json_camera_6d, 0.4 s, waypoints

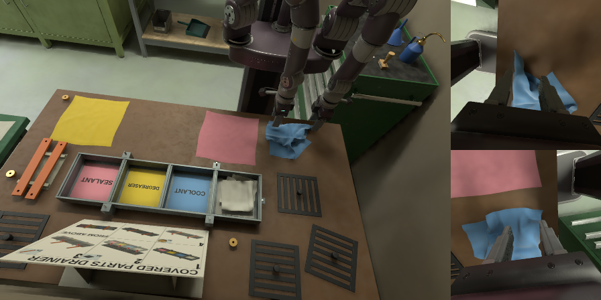R 220 -135 992, -7 53 84, 10 -84 54, 48. L 391 -118 997, -8 53 84, -9 84 -54, 49. Base. Camera 812, 8 -53 -85
{"right": {"position": [0.220, -0.135, 0.992], "rotation": [-0.993, -0.121, -0.011, 0.096, -0.838, 0.537], "gripper": 0.048}, "left": {"position": [0.391, -0.118, 0.997], "rotation": [0.993, 0.115, 0.022, -0.085, 0.839, -0.538], "gripper": 0.049}, "base": [0.000, 0.000, 0.000]}

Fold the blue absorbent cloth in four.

{"right": {"position": [0.220, -0.132, 0.991], "rotation": [-0.993, -0.122, -0.011, 0.097, -0.839, 0.536], "gripper": 0.048}, "left": {"position": [0.390, -0.115, 0.997], "rotation": [0.993, 0.115, 0.022, -0.086, 0.839, -0.538], "gripper": 0.049}, "base": [-0.034, 0.000, 0.000]}
